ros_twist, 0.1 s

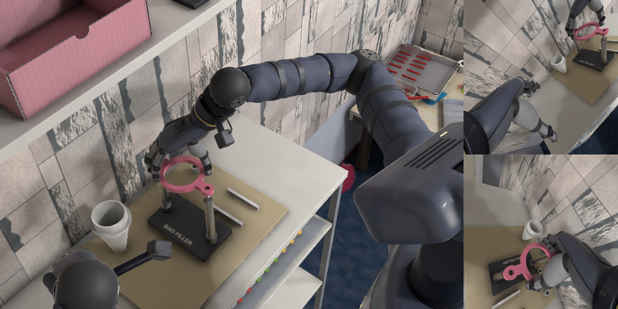R 526 -219 202, -1 0 -100, 89 45 -1, 86, tips 16 -2 124, 22 99 125, 4 100 125, -12 95 122, -28 95 107. L 507 111 271, 0 0 -100, -82 58 0, 96, tips 15 12 123, 21 -106 124, 4 -106 125, -13 -107 122, -28 -104 102. Camera 139 416 1032, 28 -63 -73, -93 -37 -3

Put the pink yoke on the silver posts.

right_twist: {linear: {x: 0.000, y: 0.001, z: 0.000}, angular: {x: 0.00, y: 0.00, z: 0.00}}
right_gripper: {position: 0.071}
right_thumb: {thumb_x: 0.000, thumb_y: 0.000, thumb_z: 0.000}
right_index: {index_x: 0.000, index_y: 0.000, index_z: 0.000}
right_middle: {middle_x: 0.000, middle_y: 0.000, middle_z: 0.000}
right_ring: {ring_x: 0.000, ring_y: 0.000, ring_z: 0.000}
right_little: {little_x: 0.000, little_y: 0.000, little_z: 0.000}
left_twist: {linear: {x: 0.000, y: 0.001, z: 0.000}, angular: {x: 0.00, y: 0.00, z: 0.00}}
left_gripper: {position: 0.096}
left_thumb: {thumb_x: 0.000, thumb_y: 0.000, thumb_z: 0.000}
left_index: {index_x: 0.000, index_y: 0.000, index_z: 0.000}
left_middle: {middle_x: 0.000, middle_y: 0.000, middle_z: 0.000}
left_ring: {ring_x: 0.000, ring_y: 0.000, ring_z: 0.000}
left_little: {little_x: 0.000, little_y: 0.000, little_z: 0.000}
